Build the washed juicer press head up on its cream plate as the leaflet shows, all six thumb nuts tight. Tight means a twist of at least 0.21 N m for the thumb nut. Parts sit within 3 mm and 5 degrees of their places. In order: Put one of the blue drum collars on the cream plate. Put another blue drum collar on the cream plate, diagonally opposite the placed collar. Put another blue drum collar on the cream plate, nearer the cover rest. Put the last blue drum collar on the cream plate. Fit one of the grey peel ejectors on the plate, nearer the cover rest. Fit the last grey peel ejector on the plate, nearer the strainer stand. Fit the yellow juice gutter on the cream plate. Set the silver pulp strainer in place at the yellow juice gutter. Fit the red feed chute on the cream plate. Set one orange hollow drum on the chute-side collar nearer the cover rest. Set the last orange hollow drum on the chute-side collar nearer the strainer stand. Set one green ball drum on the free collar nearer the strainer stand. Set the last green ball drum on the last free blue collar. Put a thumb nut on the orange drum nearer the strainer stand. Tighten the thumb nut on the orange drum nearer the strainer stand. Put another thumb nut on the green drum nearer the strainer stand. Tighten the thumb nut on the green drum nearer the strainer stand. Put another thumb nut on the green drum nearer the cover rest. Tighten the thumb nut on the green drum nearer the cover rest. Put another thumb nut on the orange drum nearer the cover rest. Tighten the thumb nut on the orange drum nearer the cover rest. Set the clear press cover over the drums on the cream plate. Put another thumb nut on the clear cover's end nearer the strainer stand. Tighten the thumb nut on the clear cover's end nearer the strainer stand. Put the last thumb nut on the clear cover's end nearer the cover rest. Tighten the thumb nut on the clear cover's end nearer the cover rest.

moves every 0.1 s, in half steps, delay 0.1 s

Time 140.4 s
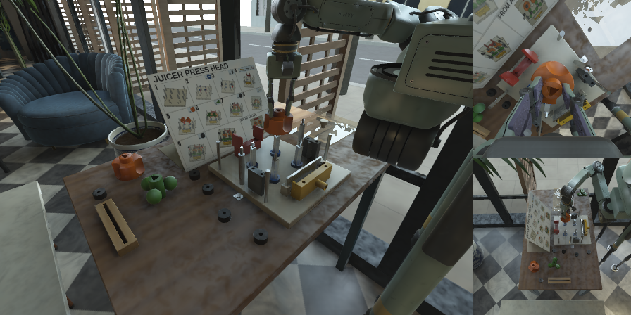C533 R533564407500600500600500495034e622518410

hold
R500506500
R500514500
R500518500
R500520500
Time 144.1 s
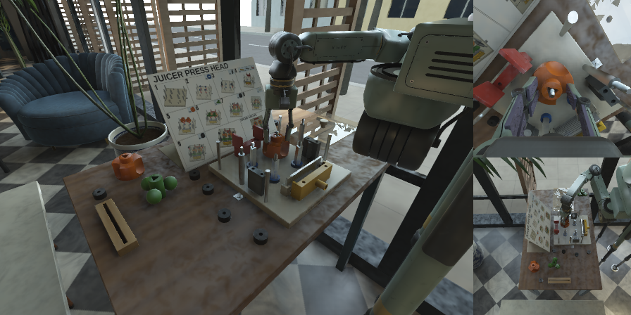C533 R533585407500600500600500495052e623528413

R497456499e497474493
R489448496500500500506
R461452487
R431462479
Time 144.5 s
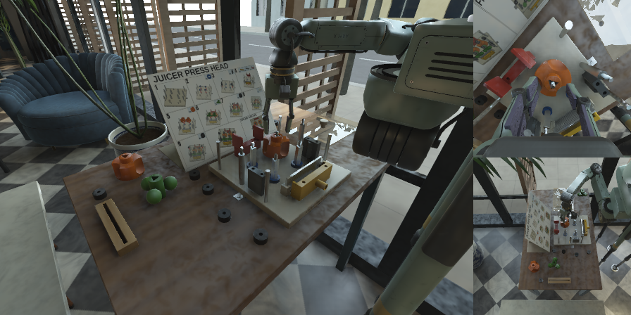C533 R532576407500600500600500495053e622523412

R409474474
R396484471e386490548
R394492470e379502544
R390498471e378498532
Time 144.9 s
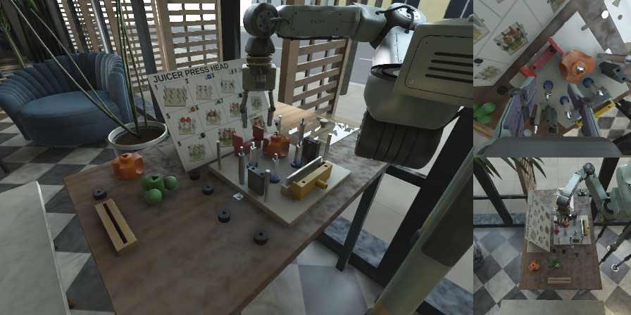C533 R514570402500600500600500495058e602517420

R392500475e376516528
R388502477e375520520
R390508480
R389510483
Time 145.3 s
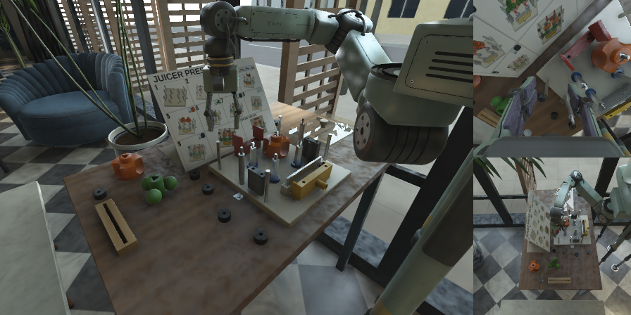C533 R490570396501600499600499495058e575519426

R390510486
R390512491
R389516494
R388518496
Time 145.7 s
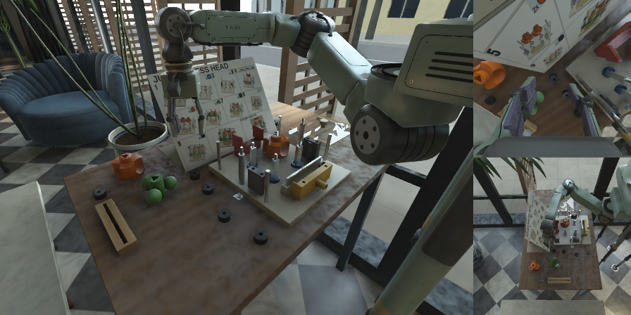C533 R466572393501600499600499495058e550519423

R389520498
R393520501
R394522504
R404524507
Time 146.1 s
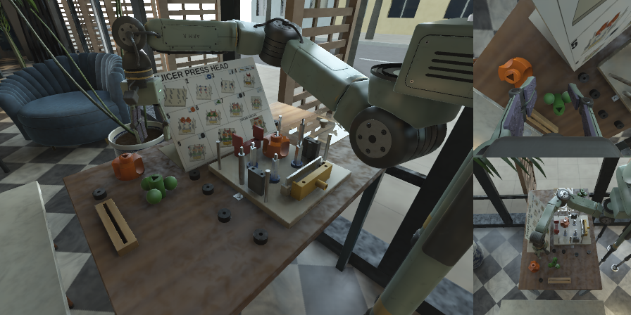C533 R442575391501600499600499495058e528523415

R417524507
R434524506
R454524506
R469526505
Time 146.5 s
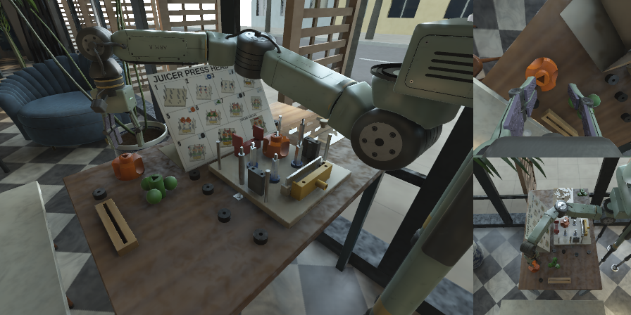C533 R424580392501600499600499495058e512528405

R485522505
R495514503
R499506503
hold
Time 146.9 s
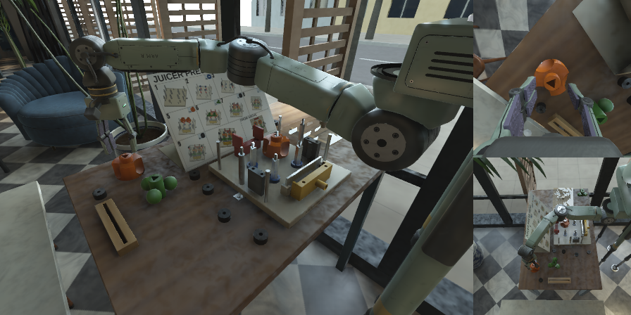C533 R419585392500600499600500495058e509531402

hold
hold
R500510500501500502492
R500520500
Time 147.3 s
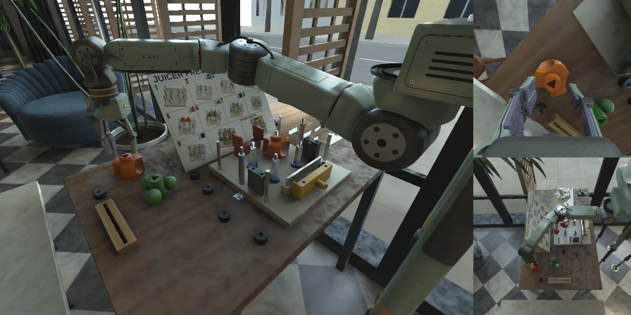C533 R419585393500600500600500495058e509531402

R501528502
R501530502
R500524500
R500514500
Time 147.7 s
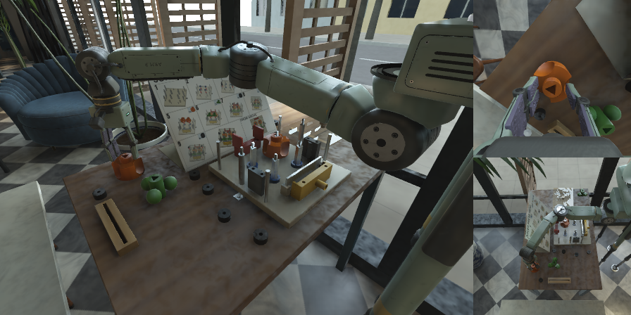C533 R420591393499600500600501495050e510533404

hold
hold
hold
R500500500502500499475
hold
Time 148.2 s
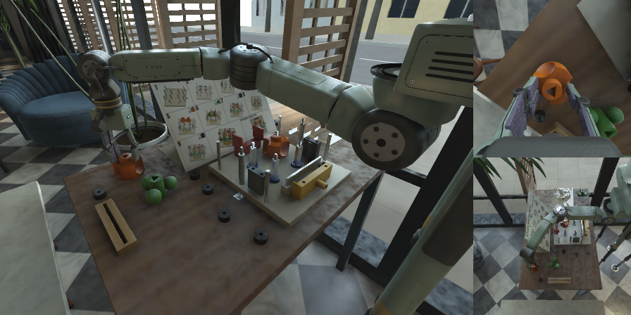C533 R420592393499600500600501495049e510534404

hold
hold
hold
hold
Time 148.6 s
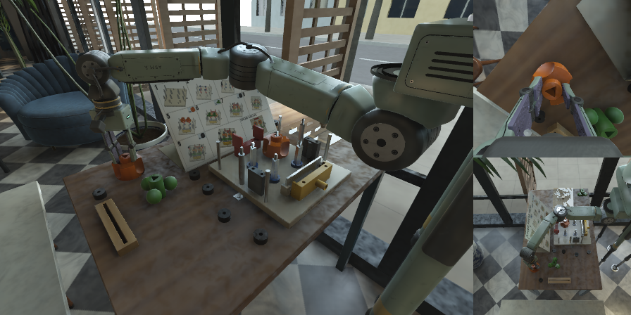C533 R420592393500600501600500495035e510534404

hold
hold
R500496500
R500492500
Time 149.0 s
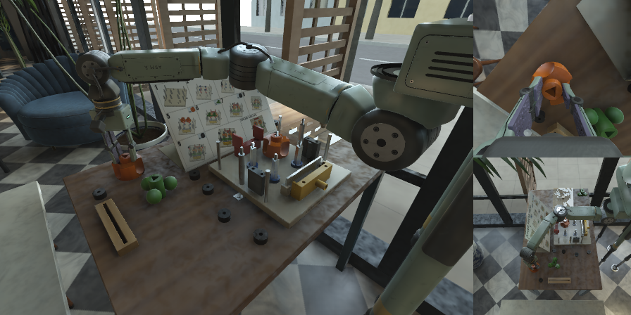C533 R420592393500600501600500495035e510534404

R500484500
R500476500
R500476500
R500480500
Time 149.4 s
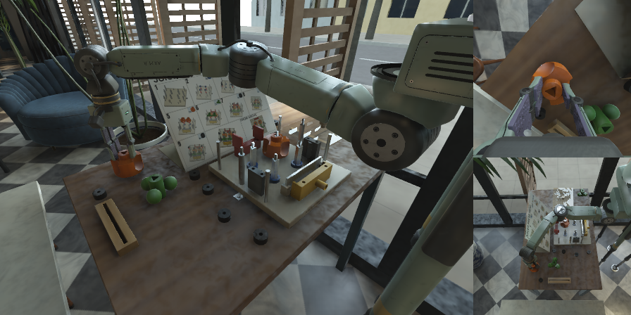C533 R420589393500600501600500495035e510533403

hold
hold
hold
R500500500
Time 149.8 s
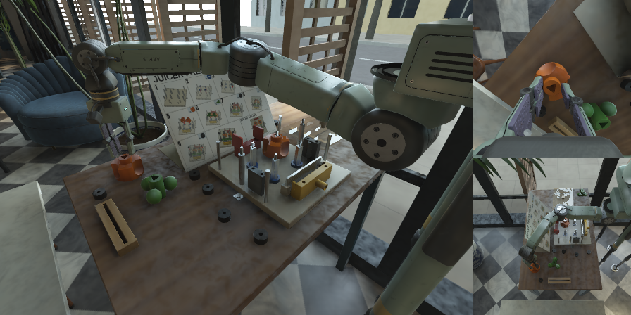C533 R420587393500600501600500495031e509532403

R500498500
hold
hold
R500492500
